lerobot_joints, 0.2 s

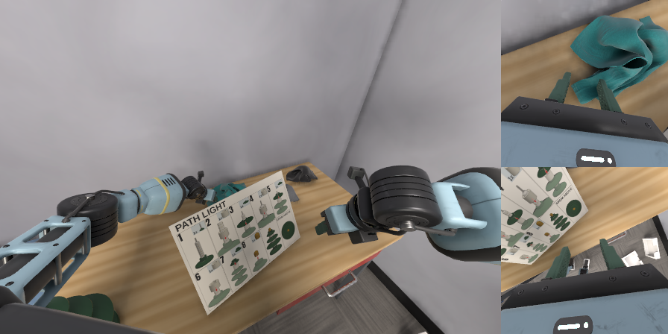R joints 94 47 -78 133 -109 90 68, 389 -150 1085, 38 11 -92, 29 -96 0, 56. L joints 79 31 -98 54 -113 35 33, 667 303 834, 54 -5 -84, -8 -100 1, 50. Torso joints 509. Base. Head 9 35. Camera 111 13 1451, 81 12 -58, 15 -99 0
{"right_j1.pos": 93.8, "right_j2.pos": 46.8, "right_j3.pos": -78.2, "right_j4.pos": 133.2, "right_j5.pos": -109.4, "right_j6.pos": 89.8, "right_j7.pos": 68.0, "right_grip.pos": 51, "left_j1.pos": 78.9, "left_j2.pos": 31.5, "left_j3.pos": -97.8, "left_j4.pos": 54.0, "left_j5.pos": -112.6, "left_j6.pos": 34.7, "left_j7.pos": 33.0, "left_grip.pos": 45, "t1.pos": 509.0, "forward.pos": 0.0, "left.pos": 0.0, "turn_left.pos": 0.0, "pan.pos": 8.6, "tilt.pos": 35.5}

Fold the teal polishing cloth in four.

{"right_j1.pos": 93.7, "right_j2.pos": 46.8, "right_j3.pos": -78.3, "right_j4.pos": 133.2, "right_j5.pos": -109.4, "right_j6.pos": 89.8, "right_j7.pos": 68.0, "right_grip.pos": 51, "left_j1.pos": 78.5, "left_j2.pos": 31.2, "left_j3.pos": -97.8, "left_j4.pos": 53.4, "left_j5.pos": -112.7, "left_j6.pos": 34.2, "left_j7.pos": 32.9, "left_grip.pos": 45, "t1.pos": 509.0, "forward.pos": -0.1, "left.pos": 0.1, "turn_left.pos": 0.0, "pan.pos": 8.5, "tilt.pos": 35.5}
